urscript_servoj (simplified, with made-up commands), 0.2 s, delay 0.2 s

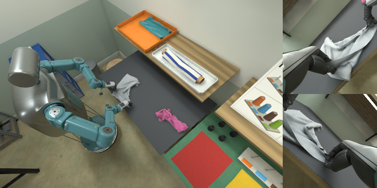R joints 77 59 -119 121 -10 -58 107, 456 -251 19, 26 1 -97, 97 5 26, 6, tips 15 36 124, 21 57 125, 4 58 125. L joints 65 12 -92 102 17 -87 88, 447 -29 39, 5 0 -100, -100 9 -5, 0, tips 14 -43 124, 22 -54 126, 4 -48 126. Torso joints 298. Base. Camera 367 -798 1073, 21 47 -86, 79 -59 -13
right: servoj([1.3437, 1.0382, -2.0754, 2.1067, -0.1687, -1.0128, 1.8727])
right: rq_move(238)
right: set_thumb([0.015, 0.036, 0.124])
right: set_index([0.021, 0.057, 0.125])
right: set_middle([0.004, 0.058, 0.125])
left: servoj([1.1283, 0.2059, -1.6113, 1.7876, 0.2922, -1.5142, 1.5439])
left: rq_move(255)
left: set_thumb([0.014, -0.043, 0.124])
left: set_index([0.022, -0.054, 0.126])
left: set_middle([0.004, -0.048, 0.126])
set_torso([0.298])
set_base([0.000, 0.000, 0.0000])

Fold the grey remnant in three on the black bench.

right: servoj([1.3478, 1.0368, -2.0744, 2.0978, -0.1476, -0.9968, 1.8661])
right: rq_move(237)
right: set_index([0.021, 0.058, 0.125])
left: servoj([1.1283, 0.2055, -1.6109, 1.7867, 0.2928, -1.5141, 1.5437])
left: set_thumb([0.020, -0.079, 0.105])
left: set_index([0.019, -0.027, 0.113])
left: set_middle([0.005, -0.035, 0.118])
set_base([0.000, 0.000, 0.0003])
